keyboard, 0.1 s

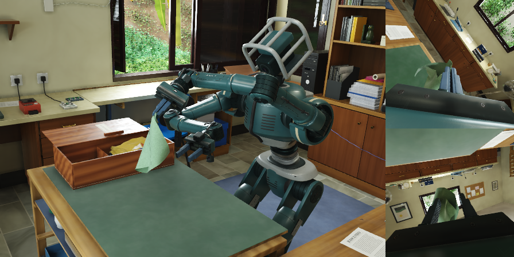R -12 549 1298, -58 20 -79, 81 1 -59, 45. L -108 373 1243, -47 43 -77, -86 -43 28, 2. Base. Camera 764, 1 32 95, 100 -3 0

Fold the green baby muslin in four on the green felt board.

L> x1
